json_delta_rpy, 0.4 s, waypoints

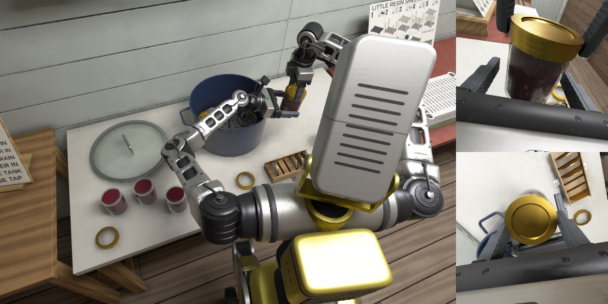R 519 -79 293, 1 0 -100, -100 3 -1, 73. L 520 -80 229, 7 -97 -23, -100 -8 0, 96. Base. Camera -178 240 931, 58 -7 -81, -10 -99 2

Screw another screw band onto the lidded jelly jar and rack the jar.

{"right": {"position": {"x": -0.4, "y": 0.9, "z": 2.1}, "rotation": {"roll": 0.0, "pitch": 0.0, "yaw": 0.5}, "grip": 0.59}, "left": {"position": {"x": -11.0, "y": 53.2, "z": 12.5}, "rotation": {"roll": 1.3, "pitch": 0.5, "yaw": 0.5}}}
